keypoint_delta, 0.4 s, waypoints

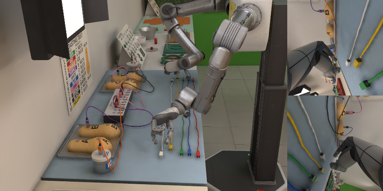R 141 745 1979, 10 58 81, -99 0 13, 12, tips 15 30 134, 16 71 135, 7 47 80, -11 43 71. L 37 739 1185, -11 56 -82, 99 0 -13, 12, tips 15 -30 134, 17 -71 135, 7 -47 80, -11 -43 71. Base. Camera 801, -2 41 91, 100 5 0

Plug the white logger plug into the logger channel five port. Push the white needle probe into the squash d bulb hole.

R500545499502497501502497502t501500500i500500500m500499500r500500500 L498547494497503502506503500t500501499i500500500m500500500r500500500 B500500500
